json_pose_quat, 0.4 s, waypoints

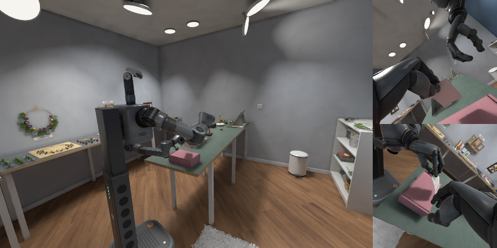R 559 -154 222, 3 -7 -100, -22 97 -7, 25, tips 16 26 124, 25 67 124, 6 68 125, -14 68 121. L 478 -26 212, 80 19 -57, -56 -12 -82, 0, tips 17 -38 123, 24 -50 125, 6 -51 122, -12 -45 120. Base. Camera -373 -1050 649, 64 74 -20, 75 -66 -4
{"right": {"position": [0.559, -0.154, 0.222], "rotation": [0.009, -0.109, 0.993, -0.034], "gripper": 0.025, "thumb": [0.016, 0.026, 0.124], "index": [0.025, 0.067, 0.124], "middle": [0.006, 0.068, 0.125], "ring": [-0.014, 0.068, 0.121]}, "left": {"position": [0.478, -0.026, 0.212], "rotation": [0.363, -0.693, 0.553, -0.287], "gripper": 0.000, "thumb": [0.017, -0.038, 0.123], "index": [0.024, -0.050, 0.125], "middle": [0.006, -0.051, 0.122], "ring": [-0.012, -0.045, 0.120]}, "base": [0.000, 0.000, 0.000]}

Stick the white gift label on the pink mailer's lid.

{"right": {"ring": [-0.014, 0.067, 0.121]}, "left": {"position": [0.481, -0.029, 0.178], "rotation": [0.362, -0.692, 0.555, -0.287], "thumb": [0.018, -0.049, 0.120], "index": [0.023, -0.042, 0.122], "middle": [0.006, -0.045, 0.119], "ring": [-0.013, -0.046, 0.120]}}
